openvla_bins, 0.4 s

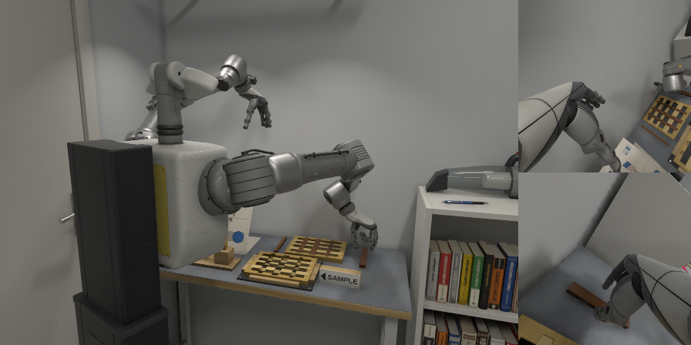R 402 280 1400, 4 98 19, 94 3 -33, 23, tips 14 23 134, 16 78 135, 7 47 80, -11 43 71. L -4 -182 1405, 0 98 20, -65 15 -74, 104, tips 9 10 133, 25 -112 135, 6 -113 135, -11 -113 131. Base. Camera 602, -1 -98 -20

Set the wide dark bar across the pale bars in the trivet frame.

128 134 129 128 128 128 56 128 128 128 128 128 128 128 128 128 128 128 128 128 128 128 128 128 128 255 128 128 128 128 128 128 128 128 128 128 128 128 128 128 128
